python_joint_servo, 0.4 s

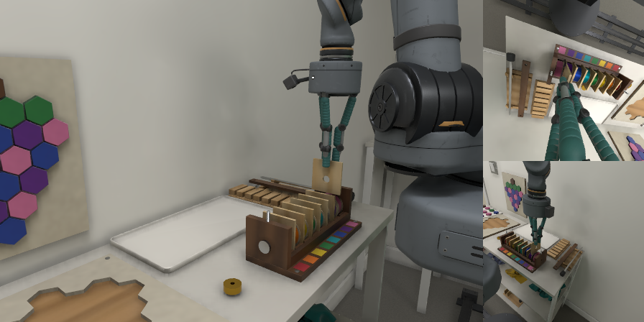R joints -57 99 6 123 -16 60 61, 345 -48 146, 1 0 -100, -87 50 -1, 10. Torso joints 738. Base. Camera 53 609 308, 61 -76 -23, -78 -63 0
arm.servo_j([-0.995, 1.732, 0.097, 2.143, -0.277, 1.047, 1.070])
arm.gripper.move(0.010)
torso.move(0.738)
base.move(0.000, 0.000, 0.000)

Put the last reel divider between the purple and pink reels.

arm.servo_j([-0.999, 1.736, 0.112, 2.160, -0.265, 1.008, 1.081])
arm.gripper.move(0.006)
